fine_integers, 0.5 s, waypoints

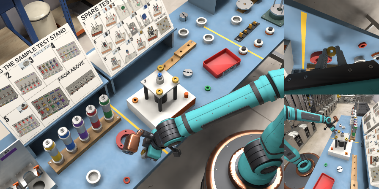R 489 323 42, 44 15 -88, -34 94 -1, 24. Camera 134 782 1216, 35 -49 -80, -86 -50 -7
48886,32317,4240,-4619,26159,1050,2418

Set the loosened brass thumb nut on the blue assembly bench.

46819,28795,6403,-15006,26754,540,0
